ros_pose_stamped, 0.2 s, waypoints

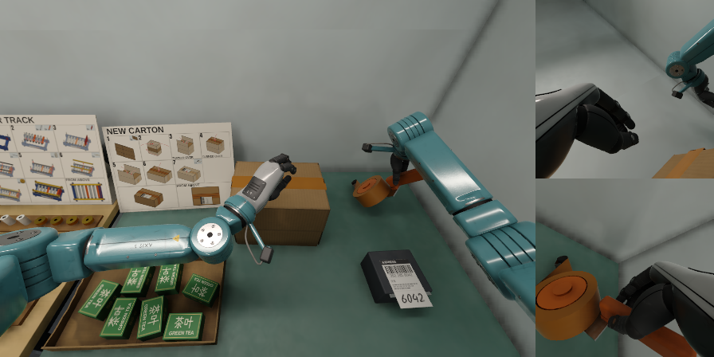R 617 -395 179, -17 -18 -97, 82 -57 -4, 17, tips 16 27 124, 22 61 125, 4 58 123. L 506 -48 294, 71 -52 -47, -38 28 -88, 6, tips 15 -36 125, 21 -57 126, 4 -57 125. Base. Head 0 44. Camera 141 0 634, 72 0 -69, 0 -100 0
right_pose: {position: {x: 0.6169, y: -0.3949, z: 0.1792}, orientation: {x: 0.877, y: 0.465, z: -0.119, w: 0.039}}
right_gripper: {position: 0.0167}
right_thumb: {thumb_x: 0.0158, thumb_y: 0.0275, thumb_z: 0.1244}
right_index: {index_x: 0.0215, index_y: 0.0607, index_z: 0.1248}
right_middle: {middle_x: 0.0040, middle_y: 0.0577, middle_z: 0.1225}
left_pose: {position: {x: 0.5057, y: -0.0477, z: 0.2944}, orientation: {x: -0.387, y: 0.765, z: -0.460, w: 0.233}}
left_gripper: {position: 0.0058}
left_thumb: {thumb_x: 0.0151, thumb_y: -0.0362, thumb_z: 0.1247}
left_index: {index_x: 0.0208, index_y: -0.0568, index_z: 0.1255}
left_middle: {middle_x: 0.0042, middle_y: -0.0572, middle_z: 0.1252}
base: {forward: 0.0000, left: 0.0000, turn_left: 0.000}
head: {pan: 0.000, tilt: 0.768}

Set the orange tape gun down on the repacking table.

right_pose: {position: {x: 0.6156, y: -0.3967, z: 0.1669}, orientation: {x: 0.874, y: 0.482, z: -0.066, w: -0.011}}
right_gripper: {position: 0.0015}
right_thumb: {thumb_x: 0.0165, thumb_y: 0.0546, thumb_z: 0.1143}
right_index: {index_x: 0.0203, index_y: 0.0454, index_z: 0.1192}
right_middle: {middle_x: 0.0045, middle_y: 0.0493, middle_z: 0.1184}
left_pose: {position: {x: 0.5056, y: -0.0480, z: 0.2945}, orientation: {x: -0.387, y: 0.765, z: -0.460, w: 0.233}}
left_gripper: {position: 0.0059}
left_thumb: {thumb_x: 0.0153, thumb_y: -0.0364, thumb_z: 0.1246}
left_index: {index_x: 0.0208, index_y: -0.0571, index_z: 0.1257}
left_middle: {middle_x: 0.0033, middle_y: -0.0573, middle_z: 0.1253}
head: {pan: 0.001, tilt: 0.768}
